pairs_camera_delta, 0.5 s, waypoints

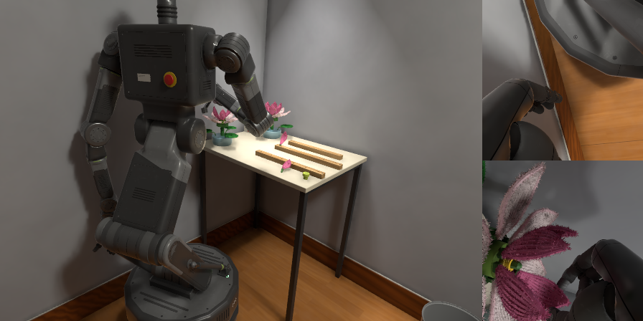R -63 -282 1538, 70 33 64, -56 -31 77, 13, tips 15 27 125, 15 66 125, 7 44 65, -10 42 58, -21 41 53. L -589 390 1263, -36 89 -28, -22 -38 -90, 96, tips 15 12 123, 21 -106 124, 4 -106 125, -13 -107 122, -28 -104 102. Base. Camera 1256, 3 -93 -36

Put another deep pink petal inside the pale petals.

R: position x=+0 y=+1 z=+0 rotation rx=-0.1 ry=-0.8 rz=+0.5 grip=-12 thumb thumb_x=+0 thumb_y=+7 thumb_z=-1 index index_x=+1 index_y=-7 index_z=-2 middle middle_x=+0 middle_y=+0 middle_z=+1 ring ring_x=+0 ring_y=+0 ring_z=-1 little little_x=+1 little_y=-1 little_z=+0 | L: position x=+1 y=+0 z=+0 rotation rx=+0.1 ry=-0.4 rz=-0.1 | base forward=+0 left=+0 turn_left=+0.0
